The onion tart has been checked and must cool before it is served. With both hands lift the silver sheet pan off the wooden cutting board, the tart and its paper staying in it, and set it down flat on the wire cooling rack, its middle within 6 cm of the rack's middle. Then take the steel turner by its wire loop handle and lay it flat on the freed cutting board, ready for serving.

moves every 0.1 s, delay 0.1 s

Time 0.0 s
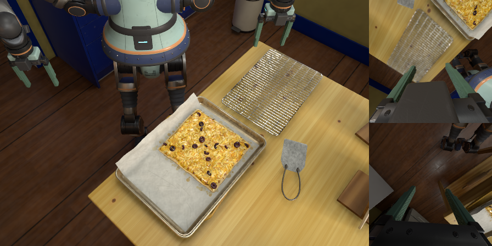C556 R384686410501600499600500506080e348621472 L573671444500600499400500494080e577624515

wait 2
R497499499499502499500
R493498498498506498500
R488498497498510497500
R484497496497514495500
R480497495496517493500
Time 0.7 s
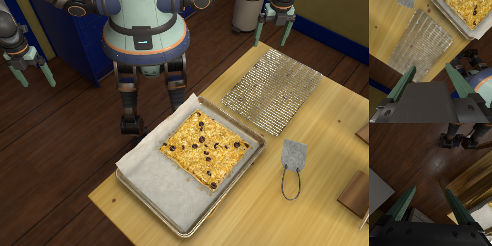C556 R381686409503600497600497498080e346623474 L573671444500600499400500494080e577624515

R477497495496520492500e486511517
R474499495496524490500e486513518
R472501495496526488500e483520519
R471504494497528486500e482526519
R472508494498529484500e483530517
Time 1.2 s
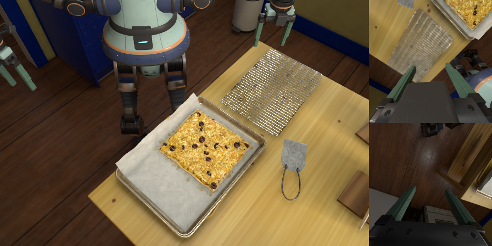C556 R368685406517597486589478460080e337631483 L574671444500600499400500494080e577624515

R475513493500530482500e484534515
R479518491501530479500e485539512
R484523489503530477500e487544508
R493526486505528476500e491545501
R503530482507526475500e494547494
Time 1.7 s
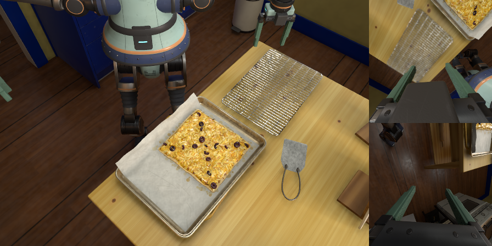C556 R355694401542585469534453419080e328656490 L573671444500600499400500494080e577624515

R514531478509523474500e498550488
R525530473511520474500e504549480
R537528470513517476500e509543472
R550524467515514477500e514538465
R559519466516510479500e519533461
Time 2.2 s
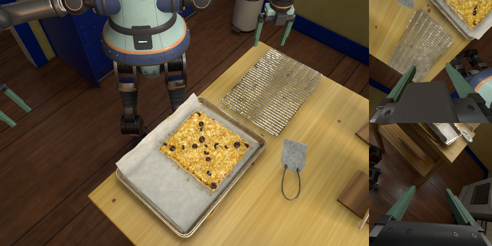C556 R365709389564568464484466407080e330677482 L573671444500600499400500494080e577624515

R566512467516507482500e523525458
R572506469516506485500e526516456
R570502471515505489500e526505458
R561501473515505493500e526497461
R553500474514506497500e527492462
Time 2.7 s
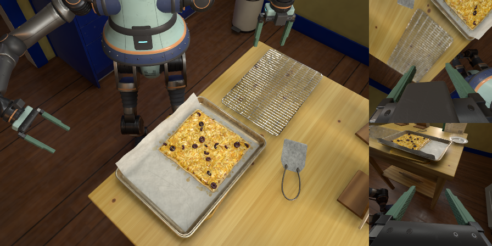C556 R402715372579555473466504406080e343688458 L573671444500600499400500494080e577624515

R547498476512507500500e525487467
R544496478510507502500e525483470
R538494480508507504500e524480474
R534492481507507505500e524478477
R529491482505507506500e523477480
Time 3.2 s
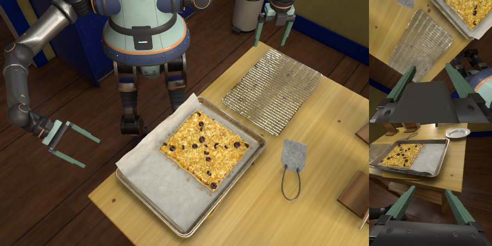C556 R430714358575562477454524415080e360678437 L573671444500600499400500494080e577624515

R524490484503507506500e520476484
R519490485502507505500e519477486
R515490486501507505500e517478489
R512489487500506505500e515481492
R509490489499505504500e513485494
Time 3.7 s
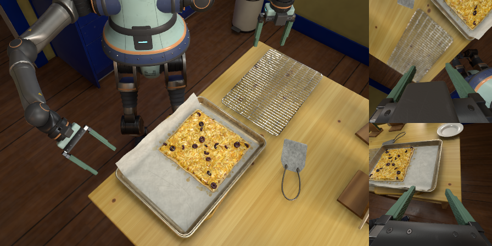C556 R442708350565570472441523422080e371666430 L573671444500600499400500494080e577624515

R506492491499505503500e509488496
R504494493499504503500e508490496
R502495496e505492498
R501498499e502496499
hold
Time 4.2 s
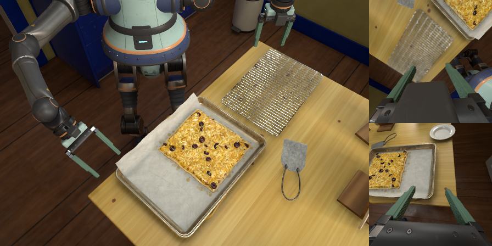C556 R444705346560573467436519426080e374662429 L573671444500600499400500494080e577624515

R501500500500500500500
hold
R500500500
R499500500500500500494 L499504495499498500494
R497501501 L496510486498493500500
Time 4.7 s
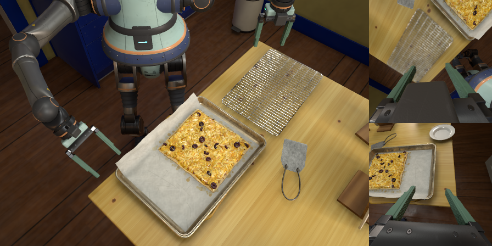C556 R444704346560573467435519426079e374662429 L573671444500600499400500493080e577625514

R496502501501500499490 L493517474496489500485
R494503501502500499500 L491523465495485500500
R493503502502500499489 L490528459494482501489
R493504502501500498500 L490530456493480501500
R494505502502500498488 L490530456492480501488
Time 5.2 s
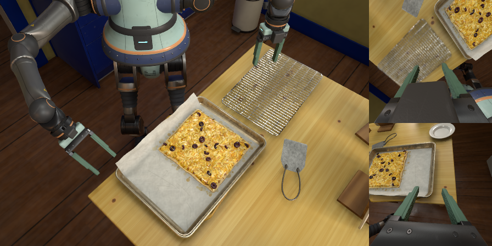C556 R442705347561573468436521426056e373662430 L570681430501600493404499472056e576622505

R496505501 L490531456492480502500e492494468
R498506500502500499490 L491532457491480503490e490496467
R499509499 L491532460492481503500
R502510499501500499495 L492531464493483503495
R505510497501500499500 L495528470493486503500e498509475
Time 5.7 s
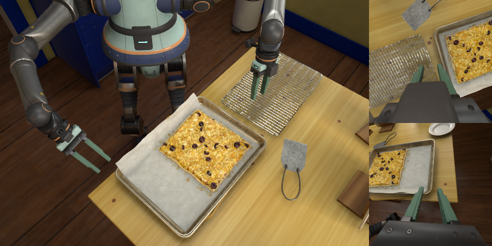C556 R440709347562572470436525427036e372665430 L565699406502598480421490440036e571620486

R507511497501500499500 L497524477494488502500e502512482
R508512496501500499500 L498522484496490502500
R507509497 L499515491497494501500
L500506496
hold
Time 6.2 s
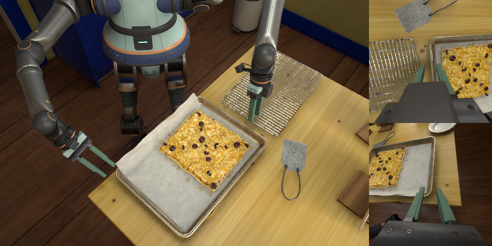C556 R443715346564572472437528428031e376668428 L563711395504596473435482426031e571625476

hold
R500500499
R501501499 L500502499
R506505498 L500510495
R510511496500501500500 L501518491
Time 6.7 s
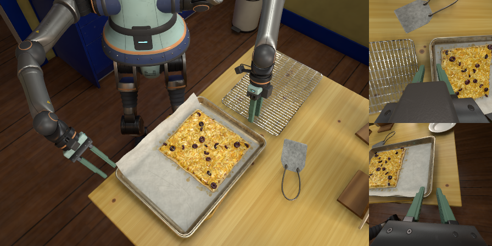C556 R444715345564572471437527428031e377668428 L563712395504596472435481426031e571625476

R514517493 L502525489
R516520492 L501526490
R515519493 L501523492
R513517495 L501518494
R510514496 L500515496
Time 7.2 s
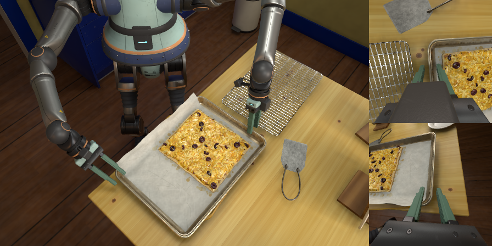C556 R451724342563572471436527428031e388674426 L564725390504596472435481426031e569631467

R507509497 L500510497
R503505498 L500505499
hold
L500500500
R501500500500500500469 L500500500500501500469
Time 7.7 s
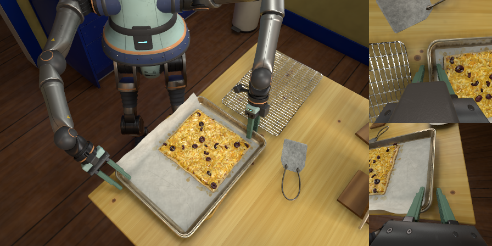C556 R454728341563572471436527428031e392676425 L563728389504596472435481426031e569633465

L500500500
hold
hold
hold
L500500500500500500500
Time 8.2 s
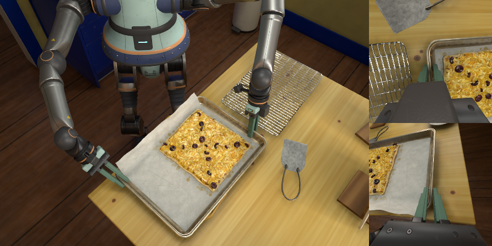C556 R454728341563572471436528428011e392676425 L564728389503596472435481427014e570633466

hold
hold
R501490501 L501491501
R502480502 L502481502
R503472502 L502473502
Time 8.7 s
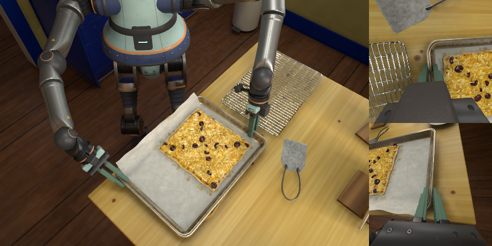C556 R454728341564572472436528429011e391675425 L564728389502596472435480427013e570633466

R502473503 L502473503
R501483501 L501482502
R500493500
hold
hold
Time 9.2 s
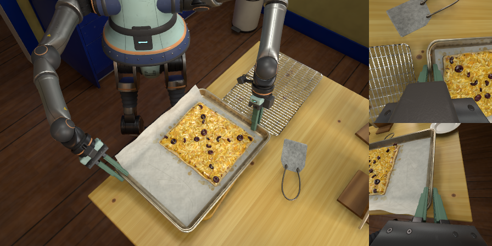C556 R455718342564572471436528428011e389670425 L565718390502596471435480427013e571630471

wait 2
R508498509 L508498508
R516498518 L517498516
R525498529499501501500 L526497525501501499500e514502523
R530498535 L532497529e516504530
R534499539499501501500 L537498533501502499500e518508535
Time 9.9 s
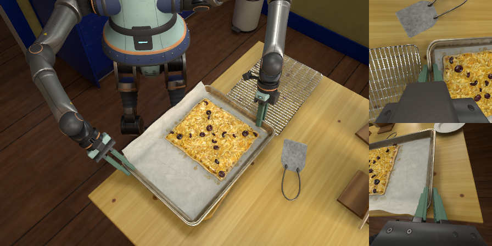C556 R461718349563572470435528429011e384669426 L571718396502596472434480427013e576631477

R535499541500501501500 L538498534
R536498542500501500500 L539498535500502499500
R536499541500501500500 L538498535
R536499541500501501500 L538498535501501498500e507510533
R536498540 L538498534501502498500e502503526
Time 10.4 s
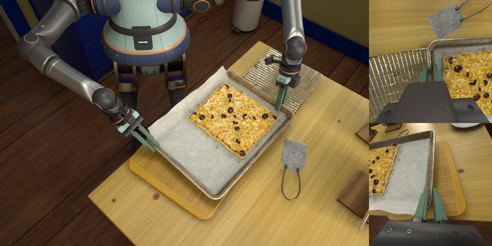C556 R481718370563571468433528431011e384659426 L592718414501596471432479430013e585640499

R537499541500501501500 L538498535e499498524
R537498541499501501500 L538498535501501499500e498496520
R537498542499501500500 L539497535501502499500e497495517
R538498541499501500500 L539497535
R538498541 L539498535501501498500
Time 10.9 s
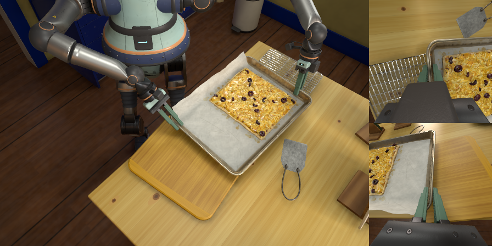C556 R502718395561571466431528433012e401649426 L615719434499596471430479432013e585641513

R538498541500501501500 L539497535500501498500
R538499541 L539497535500502498500
R537499540500501500500e540503506 L538497535
R536499539e541502509 L537498533501501499500
R535499538499501500500e542503512 L536499532501501499500
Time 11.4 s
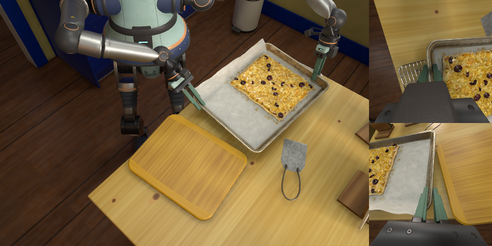C556 R520718414560572465429528435012e417651427 L634719451499596471428480434013e586644517

R531503533e537507512 L532504529
R525508527e531510511 L526508524500501498500
R517515518500500500500 L516514516
R509518509e512519503 L509517509
R503516503e505520500 L503515503501500499500
